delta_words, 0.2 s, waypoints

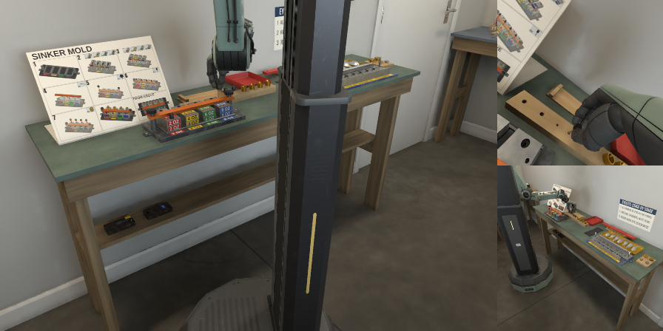R -121 478 1493, -2 100 3, -60 -3 80, 7, tips 19 43 148, 31 68 150, 8 69 150, -13 49 73. Base. Camera 1420, 0 49 87, 100 1 0

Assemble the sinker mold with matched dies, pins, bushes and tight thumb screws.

R left 30 up 50 near 90 tipaway 0 close 7t500503499i500498499m500499499r500502500 B500500500
